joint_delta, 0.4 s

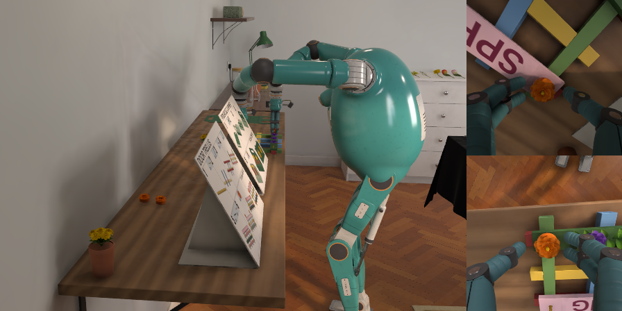R joints 100 58 -99 109 -89 66 146, 437 -161 45, 0 -2 -100, -25 97 -2, 50, tips 0 -34 145, 12 34 147, -12 33 146. L joints 96 50 -91 90 -86 71 -160, 508 141 48, 0 -1 -100, -78 62 0, 49, tips 0 34 145, 12 -32 146, -12 -33 146. Torso joints 469. Base. Camera -226 2183 582, 34 -90 -27, -94 -35 1

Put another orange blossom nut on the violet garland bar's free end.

R558575510563495517368499t500499500i500499500m500500501 L562568528610515528730501t500501500i500500500m500499500 B500500500
